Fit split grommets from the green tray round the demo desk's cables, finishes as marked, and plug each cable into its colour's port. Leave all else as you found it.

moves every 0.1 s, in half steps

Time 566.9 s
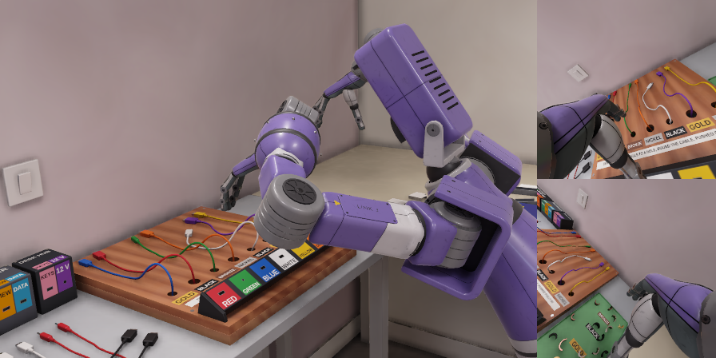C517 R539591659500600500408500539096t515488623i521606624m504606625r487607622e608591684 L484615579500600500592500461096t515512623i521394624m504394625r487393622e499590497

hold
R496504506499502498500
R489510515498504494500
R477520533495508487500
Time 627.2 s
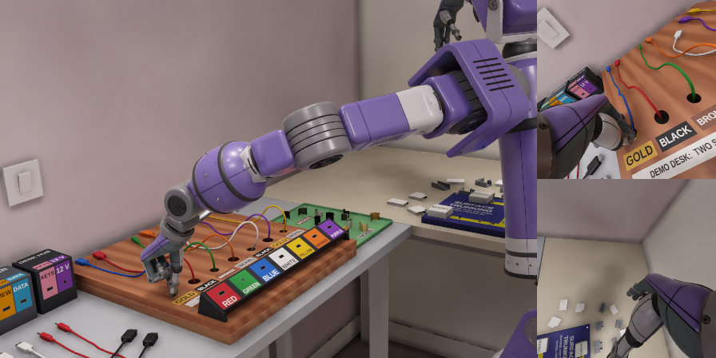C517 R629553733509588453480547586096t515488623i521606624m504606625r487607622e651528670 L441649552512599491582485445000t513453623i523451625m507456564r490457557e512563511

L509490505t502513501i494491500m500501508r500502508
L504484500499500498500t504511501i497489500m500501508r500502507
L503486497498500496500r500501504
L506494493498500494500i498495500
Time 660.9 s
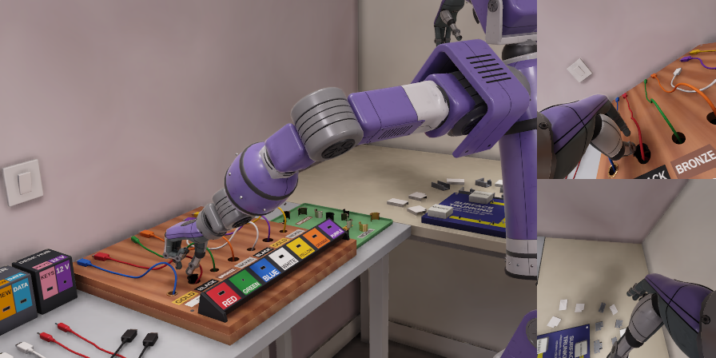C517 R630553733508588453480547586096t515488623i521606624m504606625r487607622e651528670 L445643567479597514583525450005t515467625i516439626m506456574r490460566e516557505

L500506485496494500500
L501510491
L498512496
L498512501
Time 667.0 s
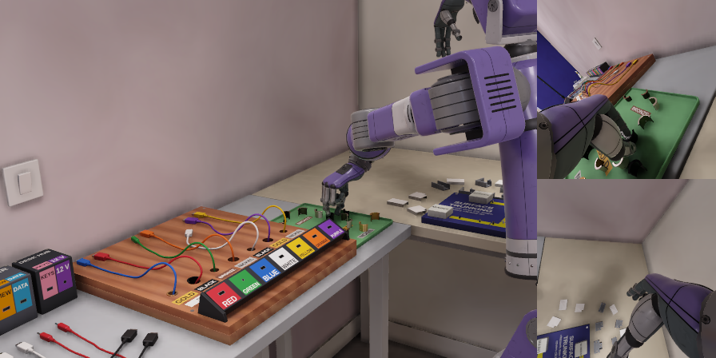C517 R630553733508588453480547586096t515488623i521606624m504606625r487607622e651528670 L536655672487599494588514545005t515467624i516439626m506456574r490460566e554586616

L500504500
hold
hold
hold
Lt500495500i501505500
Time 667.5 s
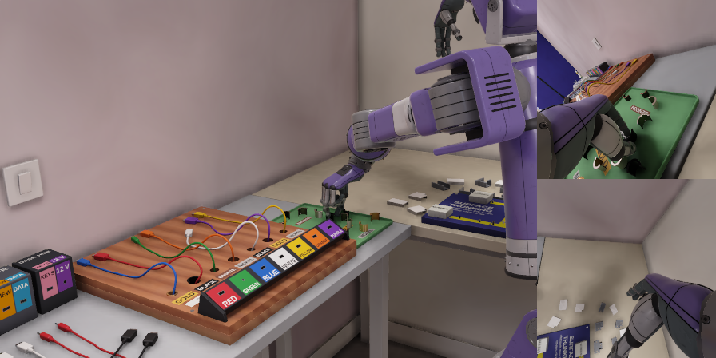C517 R630553733508588453480547586096t515488623i521606624m504606625r487607622e651528670 L536655672487599494588514545005t515467624i516439626m506456574r490460566e554586616

hold
Lt500495500i500506500
Lt500495500i500506500
Lt500495500
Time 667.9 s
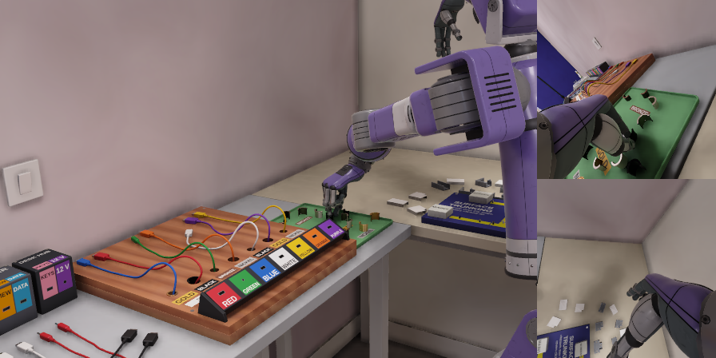C517 R630553733508588453480547586096t515488623i521606624m504606625r487607622e651528670 L536655672487599494588514545000t515462625i516446626m506456574r490460566e554586616

Lt500499499
Lt500495498i501507498m500500499r500500498
Lt500494497i501507497m500500497r500500497
Lt501492498i501507498
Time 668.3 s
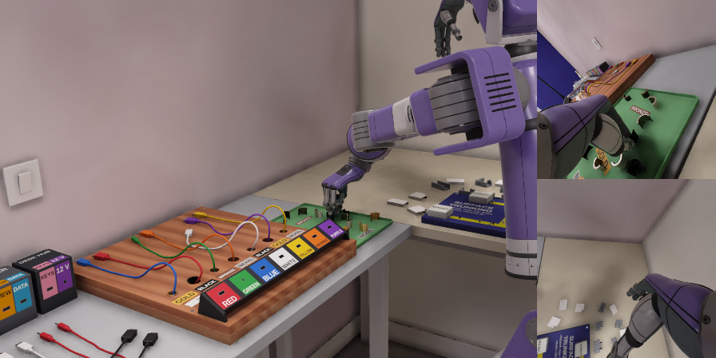C517 R630553733508588453480547586096t515488623i521606624m504606625r487607622e651528670 L536655672487599494588514545000t515461624i517448626m507456572r490460564e554586616

Lm500500497r500500497
Lm500500497r500500497
Lm500500497
Lm500500497r500499498
hold
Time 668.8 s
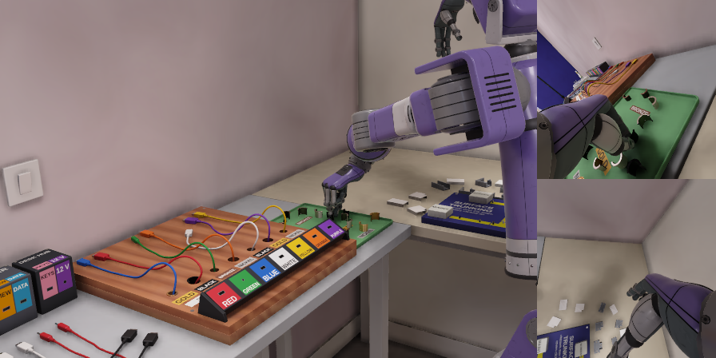C517 R630553733508588453480547586096t515488623i521606624m504606625r487607622e651528670 L536655672487599494588514545000t515461625i516448626m507456567r490459560e554586616

hold
hold
L500496500
L500492500
L500482500
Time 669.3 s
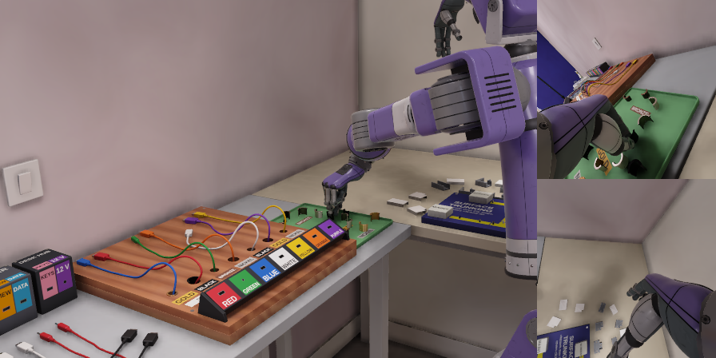C517 R630553733508588453480547586096t515488623i521606624m504606625r487607622e651528670 L536654672487599494588514545000t515461625i516448626m507456567r490459560e553586616

L500470500
L488458486501502497500
L470448458502504495500e405466459
L450438432503506492500e381452437
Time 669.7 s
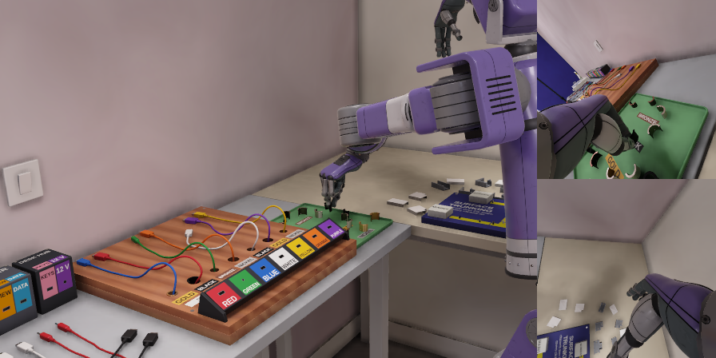C517 R630553733508588453480547586096t515488623i521606624m504606625r487607622e651528670 L533646668489599495589512543000t515461625i516448626m507456567r490459560e542581612

L436432414504508490500e373426418
L430434403504510488500e384406407
L428440398502510488500e402418393
L426446394501514491500e416440375
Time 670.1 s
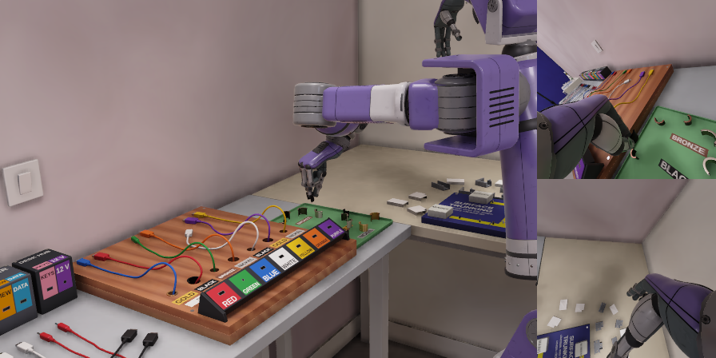C517 R630553733508588453480548586096t515488623i521606624m504606625r487607622e651528670 L518632648496600499593504537000t515461625i516448626m507456567r490459560e517564592

L423464393500524494500t503493498r500499499e431462364
L422482389499532498500e444476354
L420492386497538503500e459484344
L420498386498542505500e476498332
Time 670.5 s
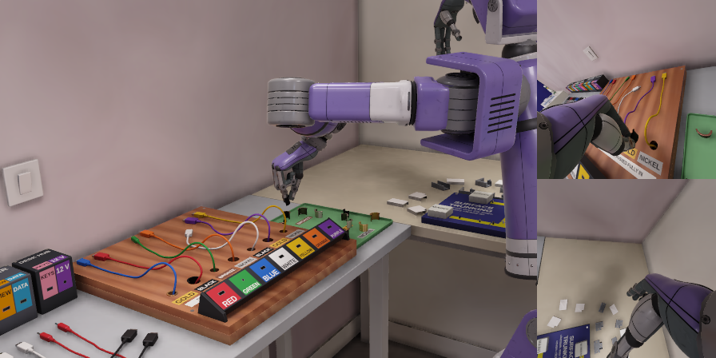C517 R630553733508588453480548586096t515488623i521606624m504606625r487607622e651528670 L501626625497600500599503515000t516461625i516448626m507456567r490458559e504558560

L422500389498542505500
L421500388500540504500
L420498386500542506500
L421500388500542506500
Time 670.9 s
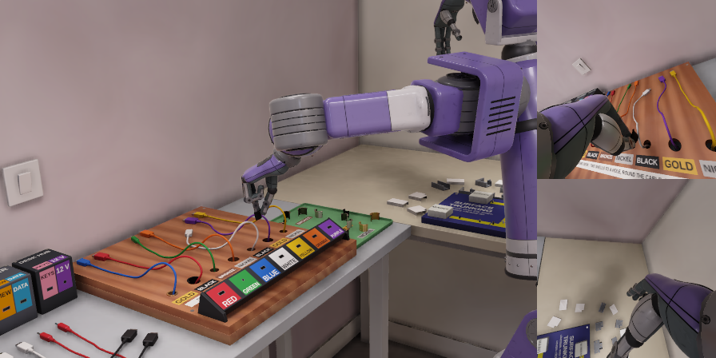C517 R630553733508588453480547586096t515488623i521606624m504606625r487607622e651528670 L484626601493600501598507483000t516461625i516448626m507456567r490458559e507561522

L421502388500542506500
L420502386502542506500
L422502385502542504500e575508404
L425500391502540506500e563506433
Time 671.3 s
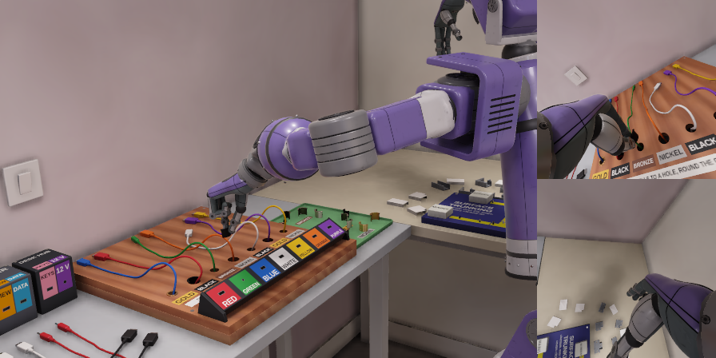C517 R630553733508588453480547586096t515488623i521606624m504606625r487607622e651528670 L467627576491599505588510453000t516461625i516448626m507456567r490458559e523563496

Re500500500 L433500406504536505500e542492459
Re500502500 L440500419503532503500e520474481
L453498439502524504500e508476494
L468496459502516506500e506490498
